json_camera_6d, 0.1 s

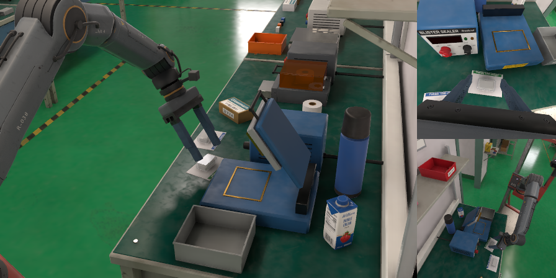R -5 27 1320, 49 86 16, -55 45 -71, 81. Camera 746, -4 -86 -50
{"arm": {"position": [-0.005, 0.027, 1.320], "rotation": [0.679, -0.259, -0.687, -0.547, 0.446, -0.708], "gripper": 0.081}}

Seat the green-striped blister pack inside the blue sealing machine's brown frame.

{"arm": {"position": [-0.003, 0.049, 1.328], "rotation": [0.675, -0.256, -0.692, -0.554, 0.444, -0.705], "gripper": 0.070}}
